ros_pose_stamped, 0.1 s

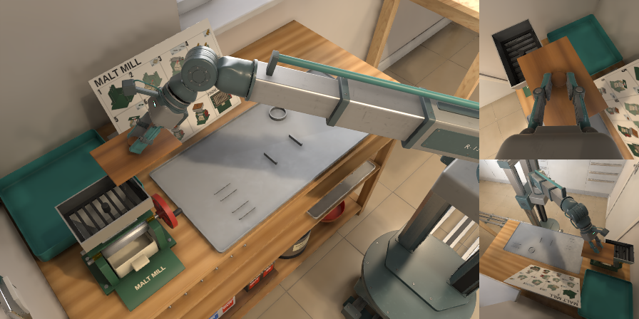R 719 -597 305, 64 -29 -71, -41 -91 0, 26. Base. Camera 909 -20 970, -39 -46 -79, -76 65 -1
pose: {position: {x: 0.7187, y: -0.5969, z: 0.3052}, orientation: {x: 0.905, y: -0.193, z: 0.370, w: 0.080}}
gripper: {position: 0.0260}
base: {forward: 0.0000, left: 0.0000, turn_left: 0.000}

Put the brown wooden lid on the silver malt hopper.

pose: {position: {x: 0.7860, y: -0.5772, z: 0.3072}, orientation: {x: 0.905, y: -0.193, z: 0.372, w: 0.080}}
gripper: {position: 0.0003}
